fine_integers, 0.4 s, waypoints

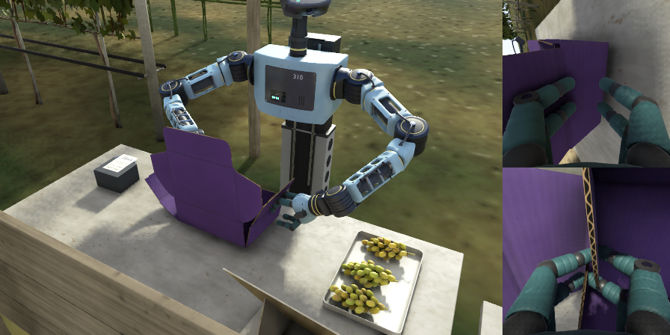R 486 -175 41, 9 0 -100, 3 100 0, 0, tips 17 6 123, 19 19 129, -19 6 124, -19 -8 125. L 488 152 101, -8 -83 -56, 5 56 -83, 28, tips 18 23 131, 19 -21 131, -19 -22 131, -19 23 132. Base. Camera 1341 542 856, -73 -42 -53, -49 87 -1
48644,-17540,4061,407,30476,20,0,1745,591,12338,1857,1916,12866,-1857,560,12431,-1857,-790,12454,48771,15201,10081,-1307,-27285,14528,2846,1826,2323,13124,1857,-2143,13086,-1857,-2163,13060,-1857,2265,13158,0,0,0

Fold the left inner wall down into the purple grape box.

48557,-17451,3521,360,30525,-61,0,1782,2207,10988,1857,-229,12043,-1857,-670,11763,-1857,625,11719,48281,11046,9773,-1457,-28464,12122,3197,1822,2319,13127,1857,-2447,13187,-1857,-2479,13185,-1857,2258,13163,-6,-1,0
